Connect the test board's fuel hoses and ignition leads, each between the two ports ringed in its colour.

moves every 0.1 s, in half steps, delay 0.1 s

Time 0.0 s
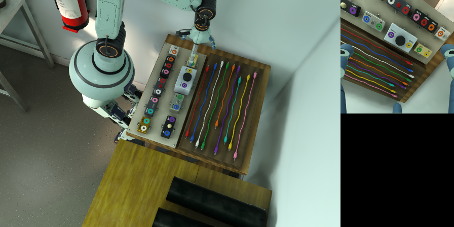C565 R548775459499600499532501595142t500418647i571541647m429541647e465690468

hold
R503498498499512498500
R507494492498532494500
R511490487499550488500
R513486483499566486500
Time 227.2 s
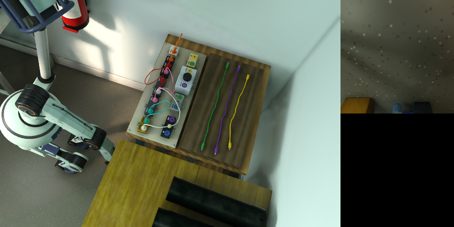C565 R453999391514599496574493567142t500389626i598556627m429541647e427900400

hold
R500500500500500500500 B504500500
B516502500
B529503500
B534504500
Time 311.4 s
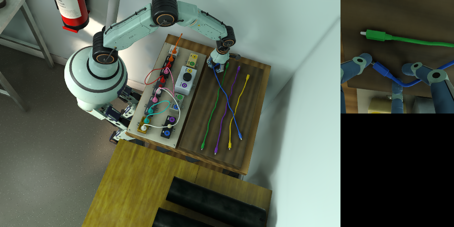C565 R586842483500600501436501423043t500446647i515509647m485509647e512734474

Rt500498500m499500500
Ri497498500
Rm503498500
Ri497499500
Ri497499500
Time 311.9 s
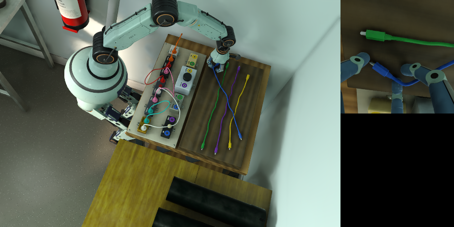C565 R586842483500600501436501423042t500444646i513507647m486508647e512734474

Ri497499500
Ri497498500
Ri497498500
Ri497498500
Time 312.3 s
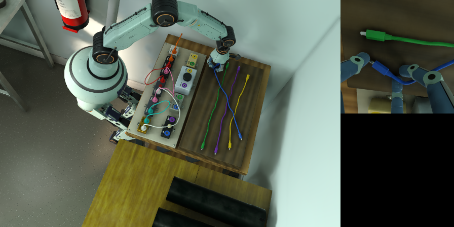C565 R586842483500600501436501423039t500444646i510506647m488507647e512734474

Ri497498500m501499500
hold
Rm502499500
Ri500499499
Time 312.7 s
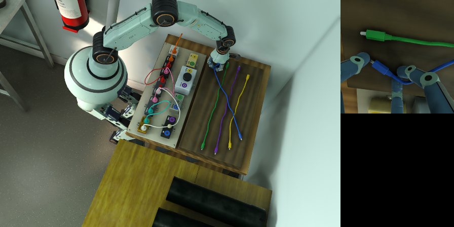C565 R586842483500600501436501423036t500444646i507504647m489506647e512734474

Ri502500499
Ri502501500m501499500
R500502500503500498500t500506501m502499500
R496500498519500486500
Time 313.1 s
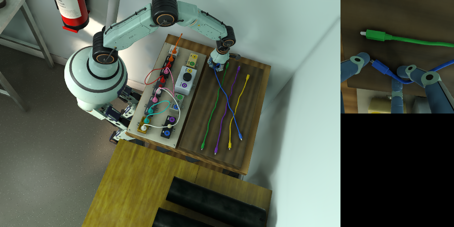C565 R586842483501600501436501423035t500444646i508504646m490506647e512734474

R494498495538500470500t500506500
R494496492546500461500t500505499
R495496489545502460500t500505499
R496496488543502461500t500505500
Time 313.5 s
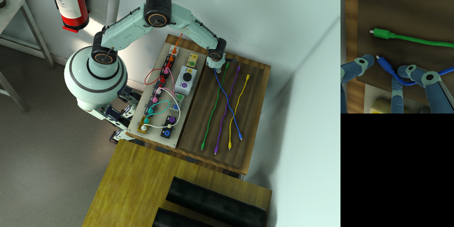C565 R585842483521594528440535428029t500452646i508504646m491505647e505728469

R496498488543500464500t500505500
R496498491543500464500t500505500
R497500492542500462500t500504500
R498500491538502464500t500504500
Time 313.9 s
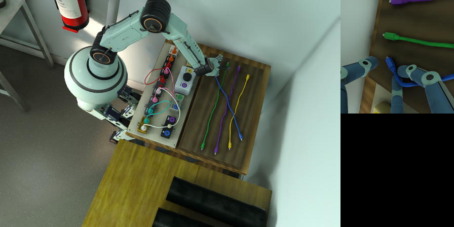C565 R584841482544572554454570446025t500458646i508504646m491505647e503728461

R501498494525502477500t500504500
Rt500504500
Rt500504500
Rt500504500
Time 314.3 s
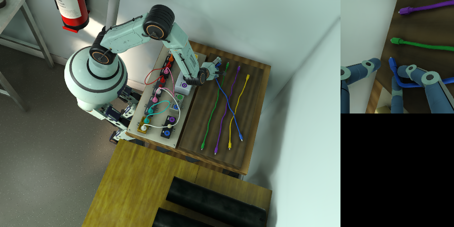C565 R585840481553556563463583457022t500463646i508504646m491505647e506732456

R500500500t500504500
Rt500504500
Rt500504500
Rt500504500
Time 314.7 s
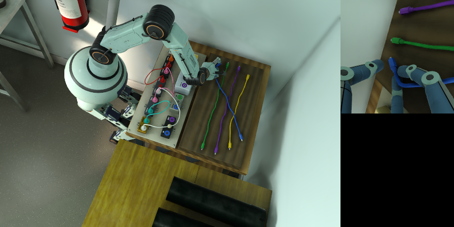C565 R585840481553556563464583457019t500468646i508504646m491505647e506732456

Rt500504500
Rt500504500
R500498500t500504500
Rt500504500
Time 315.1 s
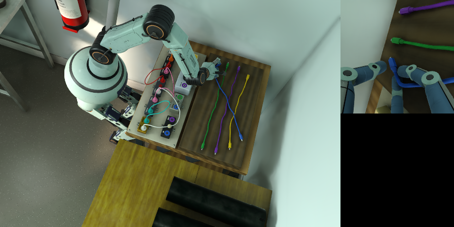C565 R585840481553556563464583457015t500473646i508504646m491505647e506732456

Rt500504500
Rt500504500
R500494500t500504500
R500488500t500504500
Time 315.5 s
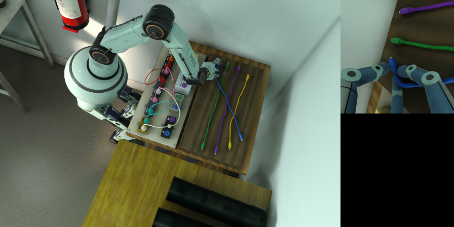C565 R585840481553556563464583457012t500478646i508504646m491505647e506731456

R500478500t500504500
R500470500t500504500
R500478500t500504500
Rt500504500
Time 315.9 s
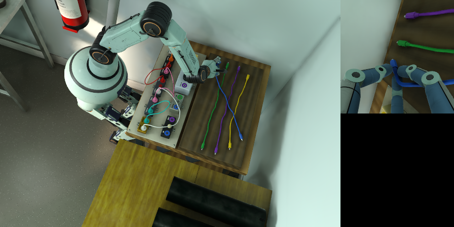C565 R585835481553556563464583457008t500483646i508504646m491505647e504729457

Rt500504500
R500500500t500504500
hold
Rt500503500i499500500m502499500
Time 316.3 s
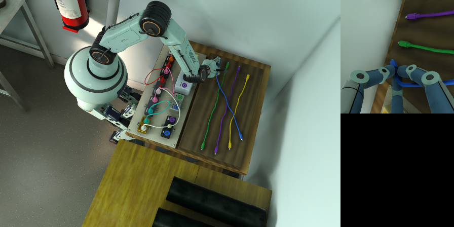C565 R585834481553556563464583457005t500488646i508504646m491505647e503728457

hold
hold
hold
hold
